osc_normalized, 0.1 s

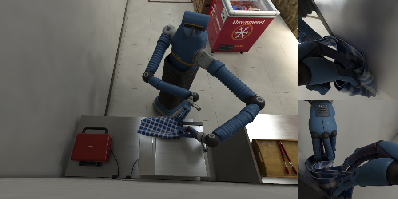R 582 491 1229, 87 14 -48, 44 22 87, 34, tips 15 17 144, 23 66 142, 6 66 142, -11 66 138. L 688 570 1243, 79 -51 -34, 61 67 42, 0, tips 15 -38 144, 23 -51 142, 1 -43 141, -10 -35 58. Camera 1007 640 2267, -30 -37 -88, -77 64 0

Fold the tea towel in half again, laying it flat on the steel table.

[-0.004, 0.000, -0.006, 0.000, 0.000, 0.000, 0.58, 0.000, 0.013, 0.000, 0.000, -0.013, 0.000, 0.000, -0.010, 0.000, 0.000, -0.010, 0.000, 0.000, 0.000, 0.000, 0.000, 0.000, 0.000, 1.00, 0.000, 0.000, 0.000, 0.000, 0.000, 0.000, 0.000, 0.000, 0.000, 0.000, 0.000, 0.000]
